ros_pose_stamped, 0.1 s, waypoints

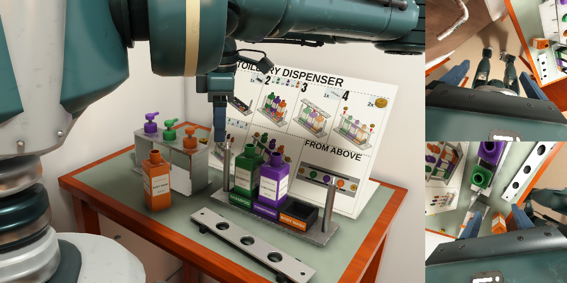R 310 -296 958, 0 0 -100, -99 12 0, 66. L 279 73 1137, 0 0 -100, 0 -100 0, 110. Base. Camera -393 -184 1257, 90 -13 -42, -13 -99 1
right_pose: {position: {x: 0.3096, y: -0.2962, z: 0.9578}, orientation: {x: -0.665, y: 0.747, z: -0.001, w: 0.001}}
right_gripper: {position: 0.0656}
left_pose: {position: {x: 0.2789, y: 0.0734, z: 1.1366}, orientation: {x: 1.000, y: 0.000, z: 0.001, w: 0.000}}
left_gripper: {position: 0.1100}
base: {forward: 0.0000, left: 0.0000, turn_left: 0.000}

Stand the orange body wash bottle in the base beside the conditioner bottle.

right_pose: {position: {x: 0.3269, y: -0.2212, z: 0.9582}, orientation: {x: -0.776, y: 0.631, z: -0.001, w: 0.005}}
left_pose: {position: {x: 0.2790, y: 0.0735, z: 1.1365}, orientation: {x: 1.000, y: 0.000, z: 0.000, w: 0.000}}
base: {forward: 0.0001, left: -0.0003, turn_left: 0.000}
